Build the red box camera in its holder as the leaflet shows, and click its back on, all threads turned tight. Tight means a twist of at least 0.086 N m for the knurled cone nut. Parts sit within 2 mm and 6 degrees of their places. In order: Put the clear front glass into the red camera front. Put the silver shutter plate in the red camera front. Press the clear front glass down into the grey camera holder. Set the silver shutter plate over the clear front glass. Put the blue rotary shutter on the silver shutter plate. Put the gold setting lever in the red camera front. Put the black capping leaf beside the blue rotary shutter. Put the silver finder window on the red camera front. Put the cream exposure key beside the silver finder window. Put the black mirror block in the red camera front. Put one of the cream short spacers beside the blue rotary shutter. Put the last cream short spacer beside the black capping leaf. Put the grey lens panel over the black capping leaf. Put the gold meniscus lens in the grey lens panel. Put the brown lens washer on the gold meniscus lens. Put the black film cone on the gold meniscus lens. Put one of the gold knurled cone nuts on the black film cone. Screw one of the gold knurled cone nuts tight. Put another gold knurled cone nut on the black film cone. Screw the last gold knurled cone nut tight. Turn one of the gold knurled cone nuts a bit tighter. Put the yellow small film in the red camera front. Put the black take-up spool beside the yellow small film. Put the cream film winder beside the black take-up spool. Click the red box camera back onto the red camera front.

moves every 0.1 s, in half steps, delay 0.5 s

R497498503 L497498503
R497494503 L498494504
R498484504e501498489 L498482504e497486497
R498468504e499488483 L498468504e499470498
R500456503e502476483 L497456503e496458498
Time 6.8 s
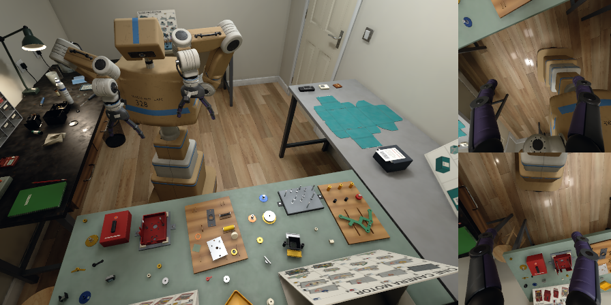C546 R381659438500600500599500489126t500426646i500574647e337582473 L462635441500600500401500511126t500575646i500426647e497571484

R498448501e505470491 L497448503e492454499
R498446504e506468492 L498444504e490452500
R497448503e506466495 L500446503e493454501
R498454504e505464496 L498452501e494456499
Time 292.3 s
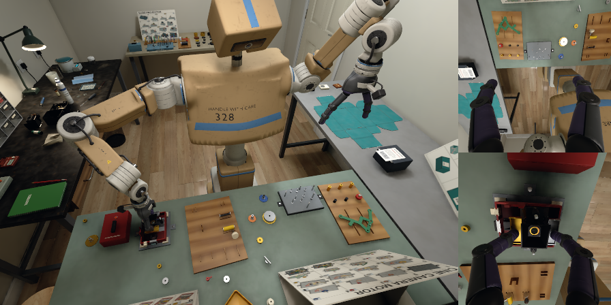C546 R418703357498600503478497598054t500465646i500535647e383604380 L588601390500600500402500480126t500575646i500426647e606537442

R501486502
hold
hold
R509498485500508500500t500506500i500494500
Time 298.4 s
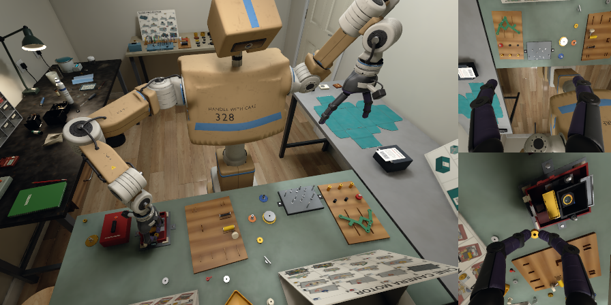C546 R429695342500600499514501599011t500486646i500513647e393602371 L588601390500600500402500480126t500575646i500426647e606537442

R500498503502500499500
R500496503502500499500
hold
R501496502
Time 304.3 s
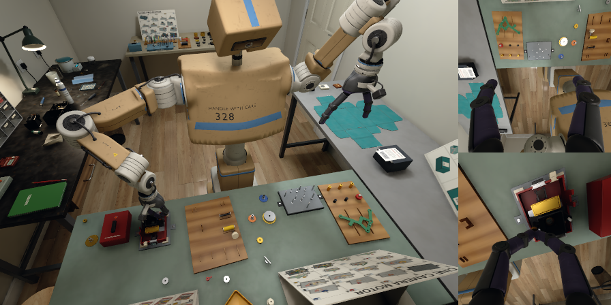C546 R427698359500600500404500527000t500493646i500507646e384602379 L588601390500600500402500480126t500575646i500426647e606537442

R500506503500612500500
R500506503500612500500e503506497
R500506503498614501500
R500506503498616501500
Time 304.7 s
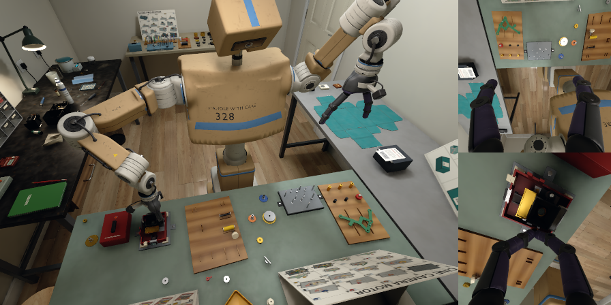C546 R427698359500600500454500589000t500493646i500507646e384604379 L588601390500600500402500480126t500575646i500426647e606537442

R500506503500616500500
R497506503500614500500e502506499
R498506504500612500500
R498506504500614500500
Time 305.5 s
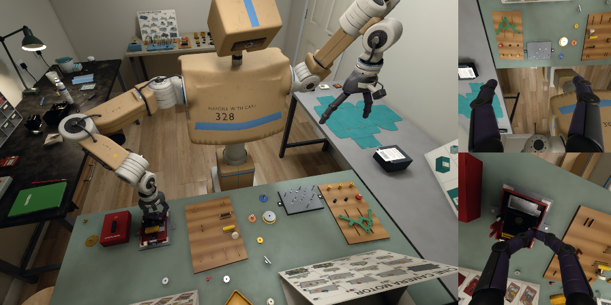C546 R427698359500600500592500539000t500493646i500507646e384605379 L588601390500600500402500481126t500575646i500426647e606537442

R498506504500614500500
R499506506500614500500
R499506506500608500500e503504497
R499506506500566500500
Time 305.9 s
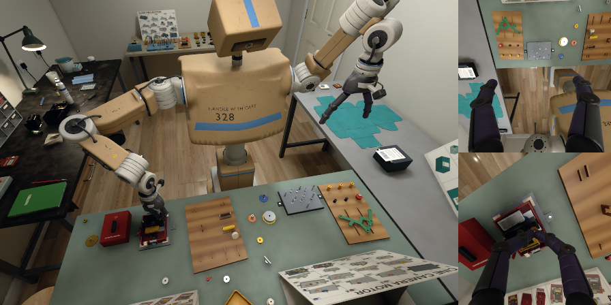C546 R427698359500600500591500458000t500493646i500506646e384606380 L588601390500600500402500480126t500575646i500426647e606537442

R499506506500528500500
hold
hold
hold
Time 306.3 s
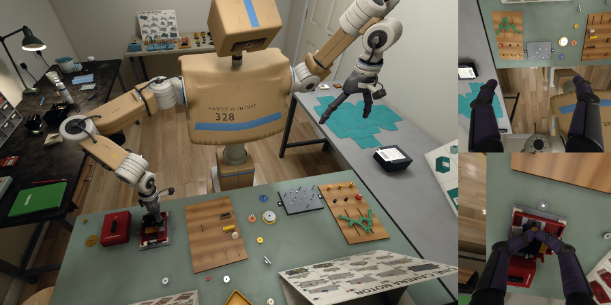C546 R427698358500600499531499405000t500493646i500506646e383607380 L588601390500600500402500480126t500575646i500426647e606537442

R500496503
R500488503503492500500
R498488501500452500500
R501492502500410500500e503484495
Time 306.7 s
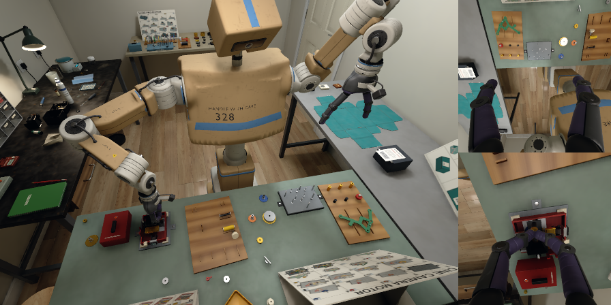C546 R427698359500600499501499400000t500493646i500507646e383607380 L588601390500600500402500480126t500575646i500426647e606537442

R503496503500392500500e508482491
R501496502501384502500
R501498502500384500500
R500498503500384500500
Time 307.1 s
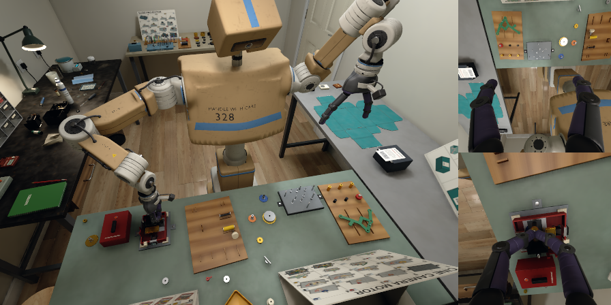C546 R426697359500600500503500400000t500493646i500507646e383607380 L588601390500600500402500480126t500575646i500426647e606537442

R500498503500386500500e506496495
R500498503500384500500
R501496502500386500500
R503498503500386500500
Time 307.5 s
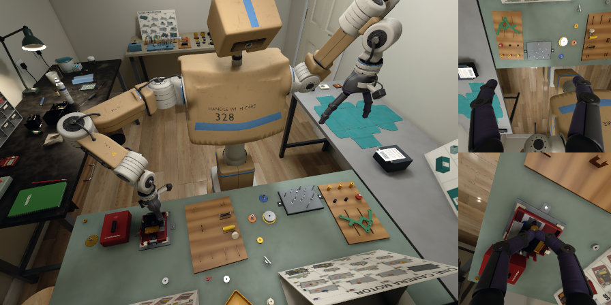C546 R427696359500600500568500427000t500493646i500507647e384604379 L588601390500600500402500480126t500575646i500426647e606537442

R501498502500384500500e505490493
R501498502498388501500
R500496503498386501500
R501496502500386500500
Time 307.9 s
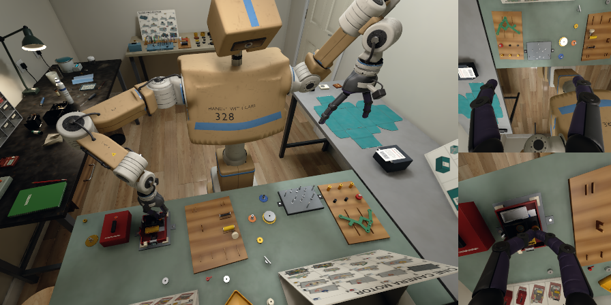C546 R426696358500600500600500503000t500493646i500507647e384603380 L588601390500600500402500480126t500575646i500426647e606537442

R501498502500386500500
R501498502500384500500
R501498504500384500500e503494497
R500498503500386500500
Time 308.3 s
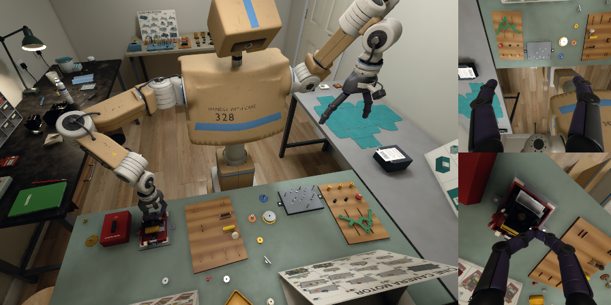C546 R426697358500600500565500576000t500493646i500507647e384602379 L588601390500600500402500481126t500575646i500426647e606537442

R501498502500384500500
R501498502500386500500
R501496504500386500500
R501496504500384500500
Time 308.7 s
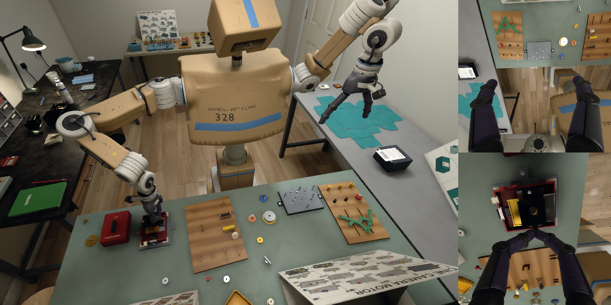C546 R426697358500600500487500599000t500493646i500507647e384602379 L588601390500600500402500480126t500575646i500426647e606537442

R500498503500386500500
R501498502500384500500
R501498502500384500500e505492496
R501498502500402500500
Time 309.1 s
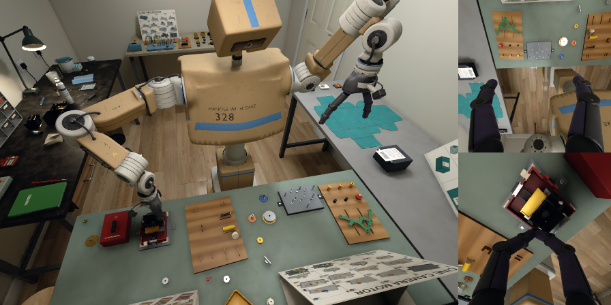C546 R427697358500600500418500557000t500493646i500507647e385601379 L588601390500600500402500480126t500575646i500426647e606537442

R501504502499478498500
R500510503500562500500
R500508503500606500500
R500506503500614500500e500504497
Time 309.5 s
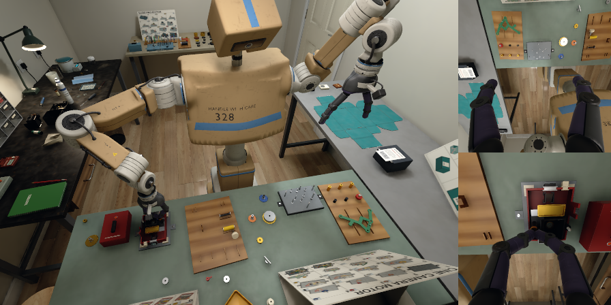C546 R426697359500600500403500476000t500493646i500507647e385601378 L588601390500600500402500480126t500575646i500426647e606537442

R500506503500620500500
R500506503500618500500
R500506503500616500500
R500506503500616500500
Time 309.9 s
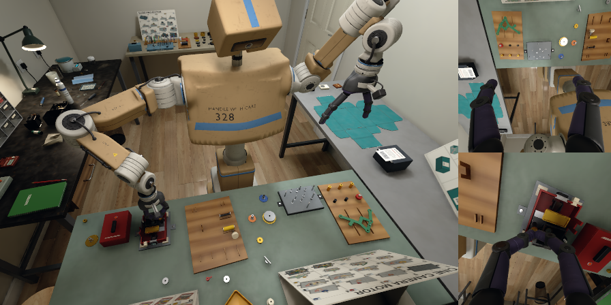C546 R427697358500600500409500459000t500494646i500507646e385601378 L588601390500600500402500480126t500575646i500426647e606537442

R500506503500616500500e505504496
R500506503500616500500
R501508502500616500500e508504494
R501508502500616500500e506506495
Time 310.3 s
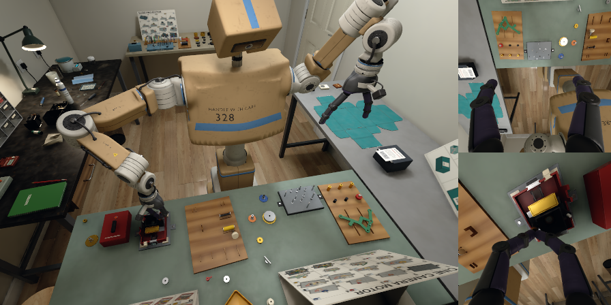C546 R427698358500600500408500540000t500494646i500508646e384602379 L588601390500600500402500480126t500575646i500426647e605537442

R501506502500616500500e505508496
R500506503500618500500
R500506503500616500500
R500506503500618500500
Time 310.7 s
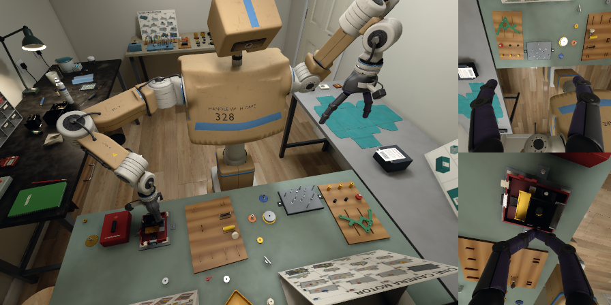C546 R427698359500600500468500595000t500494646i500508646e384603379 L588601390500600500402500481126t500575646i500426647e606537442

R501508502500618500500e505508496 L500498503
R500508500500618500500e506506495
R500506500500616500500e503508497
R498508501500616500500
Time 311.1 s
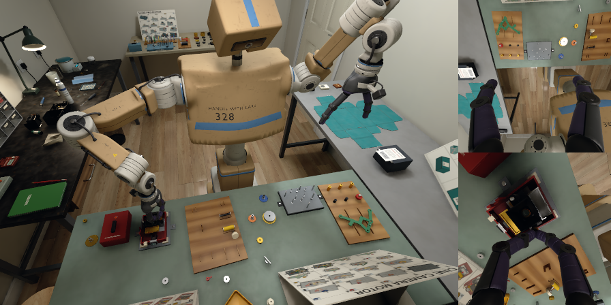C546 R427698359500600500549500587000t500494645i500508646e384603379 L588601390500600500402500481126t500575646i500426647e606537442

R498508501500616500500
R498508501500616500500e503504497
R498508501499618498500
R498508501497616500500
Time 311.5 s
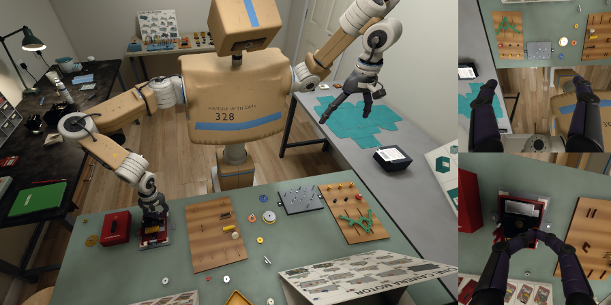C546 R427698359500600500598500522000t500494645i500507646e384604379 L588601390500600500402500480126t500575646i500426647e606537442

R498508501500618500500
R498508501500608500500
R498508501500570500500
hold
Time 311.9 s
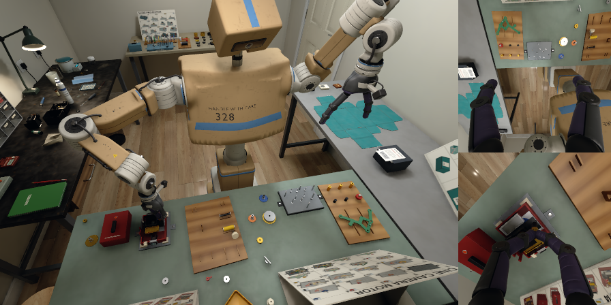C546 R427698359500600500581500442000t500494645i500507646e384605379 L588601390500600500402500480126t500575646i500426647e606537442

hold
hold
R498498504
R498490504498494501500
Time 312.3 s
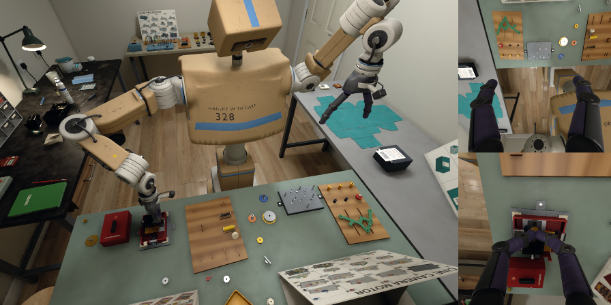C546 R427698359500600500514500401000t500494645i500507646e384606380 L588601390500600500402500480126t500575646i500426647e606537442

R500488503500456500500e499486498
R501492504500412500500
R501496504500390500500
R503496503500386500500
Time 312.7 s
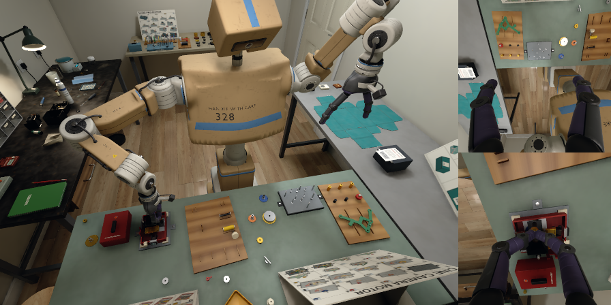C546 R427698359500600500502500400000t500494645i500507646e384607380 L588601390500600500402500480126t500575646i500426647e606537442

R501498502500384500500
R501498502500384500500
R501498502500388500500e505494496
R501498502500386500500
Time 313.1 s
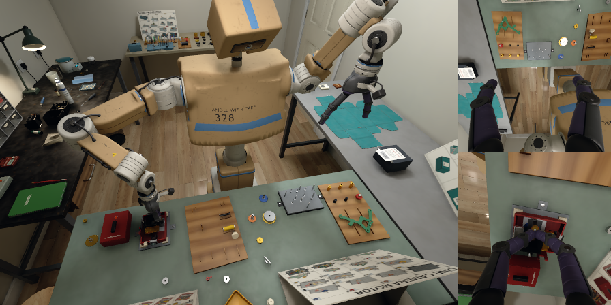C546 R426697359500600500543500410000t500493646i500507647e383605380 L588601390500600500402500480126t500575646i500426647e605538442

R501498502500384500500
R501498504500386500500
R500496503500386500500e500490497
R500498503500384500500
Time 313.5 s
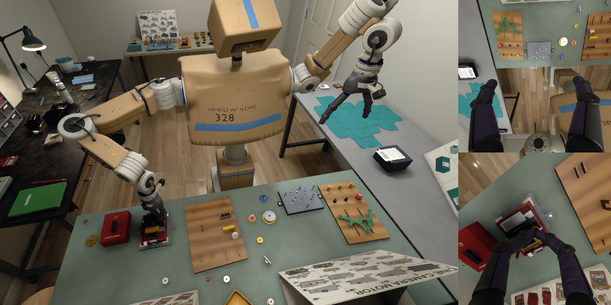C546 R427697359500600500596500471000t500493646i500507647e383605380 L588601390500600500402500480126t500575646i500426647e605537442

R501498502500384500500
R501496502500384500500
R501498502498386501500
R500498503498388501500e505494496
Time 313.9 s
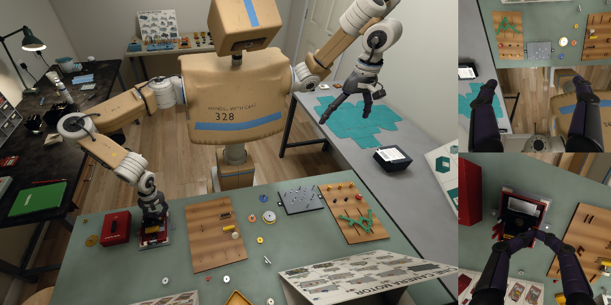C546 R427697359500600500586500551000t500493646i500507647e384604380 L588601390500600500402500480126t500575646i500426647e607537442

R501498504500386500500
R501496502500384500500
R501498502500384500500
R501498502500386500500e503490495
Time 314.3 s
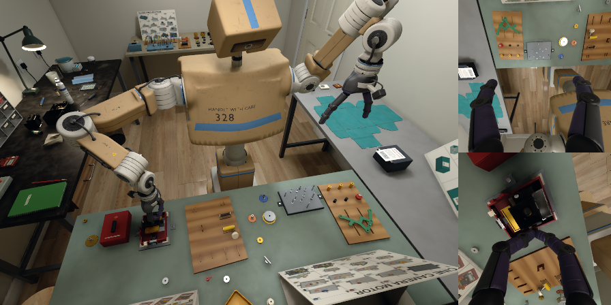C546 R426697359500600500518500598000t500493646i500507647e384603379 L588601390500600500402500480126t500575646i500426647e606537442

R500498503500386500500
R500496503500386500500
R503498503500386500500
R503498503500386500500
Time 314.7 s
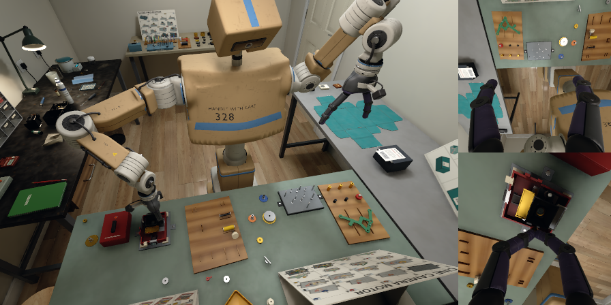C546 R426697359500600500439500579000t500493646i500507647e384602379 L588601390500600500402500480126t500575646i500426647e606537442

R501498502500386500500
R500498503500402500500e503492497
R500504503500480500500
R501508502500562500500
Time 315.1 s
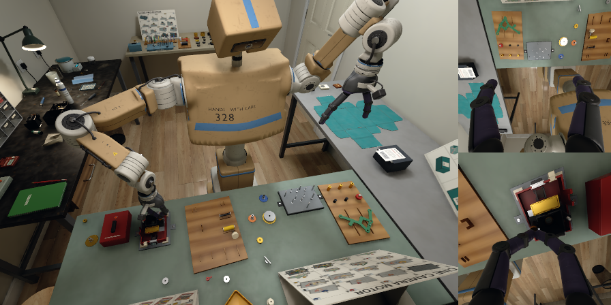C546 R426697359500600500400500508000t500493646i500507647e385601379 L588601390500600500402500480126t500575646i500426647e606537442

R501508502500606500500
R500506503500614500500
R500506503500616500500
R500506503500616500500e503506497
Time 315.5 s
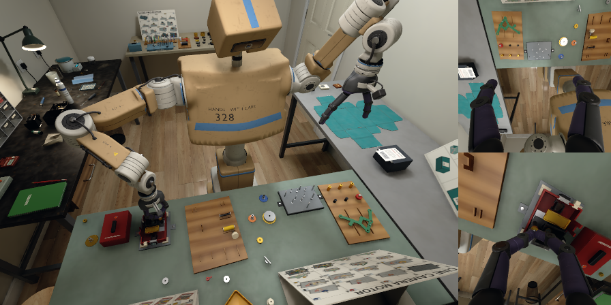C546 R426697359500600500420500440000t500493646i500507647e385600378 L588601390500600500402500480126t500575646i500426647e606537442

R500506503500618500500
R500506503500616500500
R500506503498616501500
R500506503498616501500e503508497
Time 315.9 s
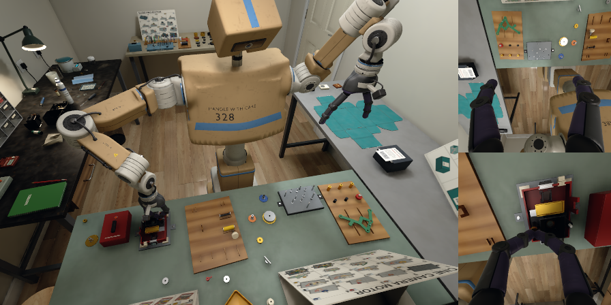C546 R427698359500600500400500509000t500493646i500506646e385602378 L588601390500600500402500480126t500575646i500426647e606537442

R500506503500618500500
R498506501499618498500
R497506503500616500500
R498506504500618500500e503506497
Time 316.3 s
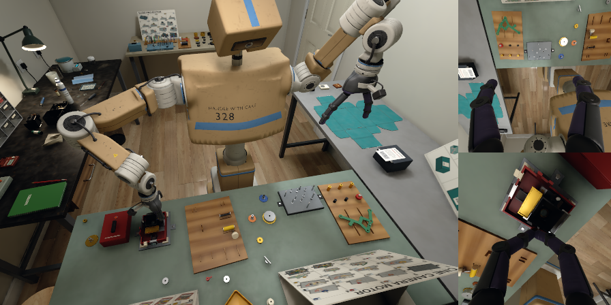C546 R427698359500600500440500580000t500493646i500506646e385603379 L588601390500600500402500480126t500575646i500426647e606537442

R498506504500618500500
R498506504500616500500
R498506504500616500500
R498506504500616500500e503504497
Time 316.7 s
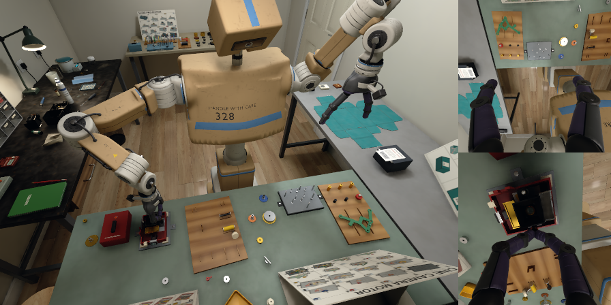C546 R427698359500600500519500598000t500493646i500506646e384604379 L588601390500600500402500480126t500575646i500426647e607537442

R498506504500618500500
R498506504500618500500
R498506504500616500500
R498506504502618499500
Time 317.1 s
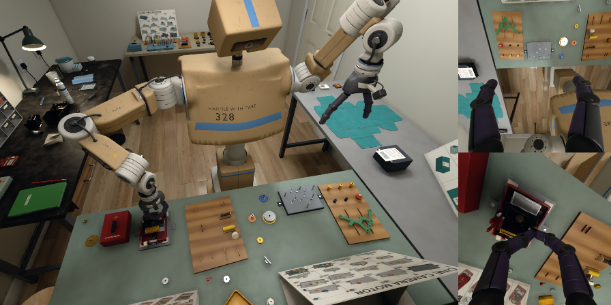C546 R427698359500600500586500551000t500493646i500506645e384605379 L588601390500600500402500480126t500575646i500426647e606537442

R498506504502616499500e503504497
R499506506500616500500
R499506506500618500500
R499506506500606500500
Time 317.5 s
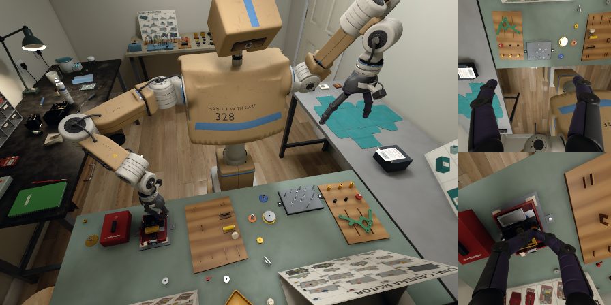C546 R427698358500600499595500470000t500493646i500506645e384605380 L588601390500600500402500480126t500575646i500426647e606537442

R499506506502570499500
R499506506502530499500
hold
hold
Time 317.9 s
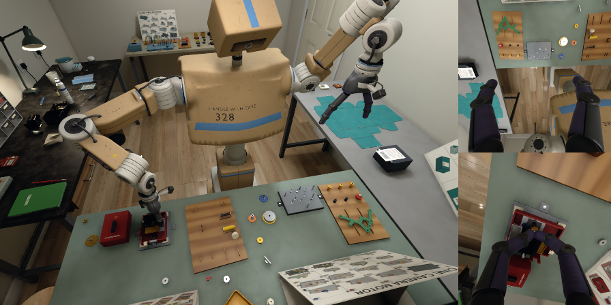C546 R427698358500600499542499409000t500493646i500506646e384606380 L588601390500600500402500481126t500575646i500426647e606537442

R499496506501500502500
R499488506501492502500
R500488503500454500500
R500492503500412500500e505492496
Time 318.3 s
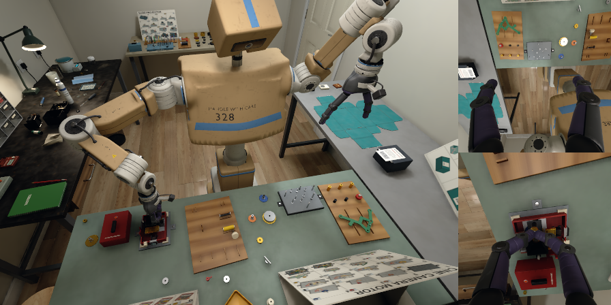C546 R427698359500600500501500400000t500493646i500506646e383607380 L588601390500600500402500480126t500575646i500426647e606537442

R500496503500392500500e502488496
R501496502500384500500
R503498503500388500500
R501496502500384500500
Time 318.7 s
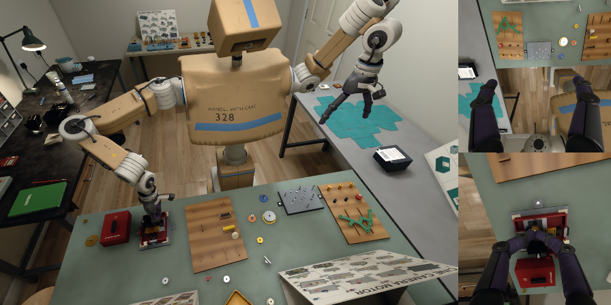C546 R426697359500600500508500400000t500493646i500507646e383607380 L588601389500600500402500480126t500575646i500426647e606537442

R501498502500384500500
R501498502500384500500
R501498502500384500500e508496494
R500498503498384501500
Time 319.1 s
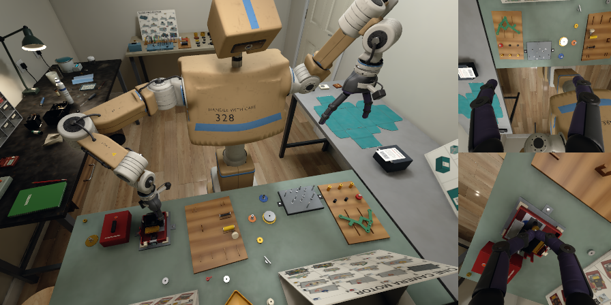C546 R426697359500600500575500434000t500493646i500507646e383605380 L588601390500600500402500480126t500575646i500426647e606538442

R500498503498384501500
R501498504500384500500
R503496503500384500500e503490495
R501498502500386500500
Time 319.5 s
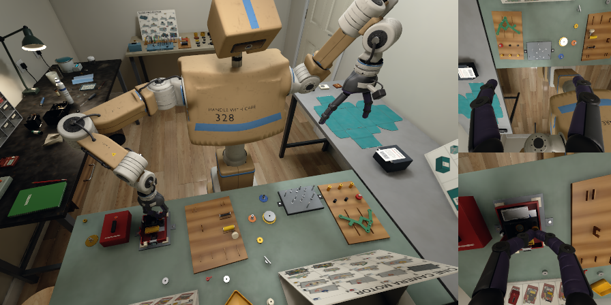C546 R426697359501600500599499512000t500493646i500507647e383605380 L588601390500600500402500480126t500575646i500426647e605538442

R501498502500386500500
R500498503500386500500
R500498503498384501500
R501498502498384501500
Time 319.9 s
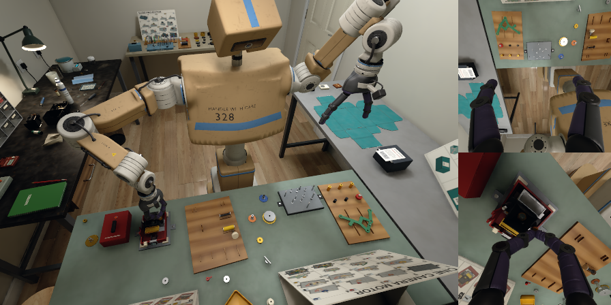C546 R426697359500600500557500582000t500493646i500507647e383605380 L588601390500600500402500481126t500575646i500426647e606537442

R501496502500384500500e506494495
R501496502500384500500
R501498502500386500500
R501500504500388500500
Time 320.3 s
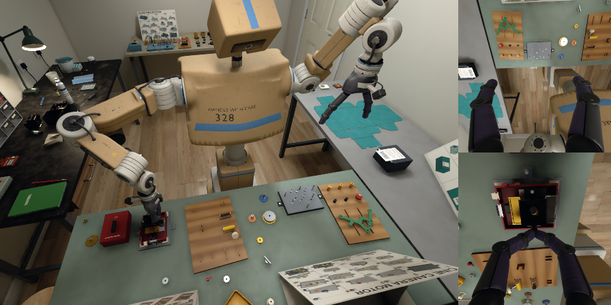C546 R426697359500600500478500597000t500493646i500507647e384603379 L588601390500600500402500480126t500575646i500426647e605537442

R500498503500384500500e503490495
R500496503500384500500
R501496502500384500500
R501498502500402500500
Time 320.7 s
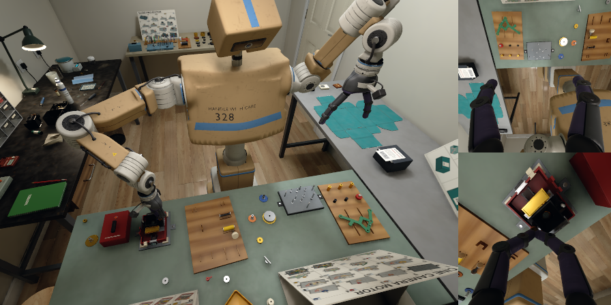C546 R426697359500600500412500548000t500493646i500507647e384602379 L588601390500600500402500480126t500575646i500426647e606537442

R501506502500480500500
R500510503500562500500
R500508503500604500500
R500508503500614500500e503508497
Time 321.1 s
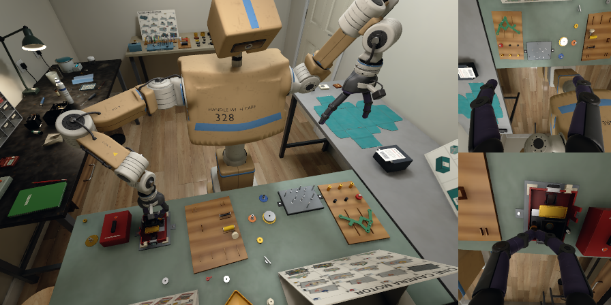C546 R426697359500600500406500467000t500493646i500507647e385601378 L588601390500600500402500480126t500575646i500426647e606537442

R500510503500618500500e505506496
R498510501498618501500e505508496
R498510501498616501500e503512497
R497510503500618500500e502510499
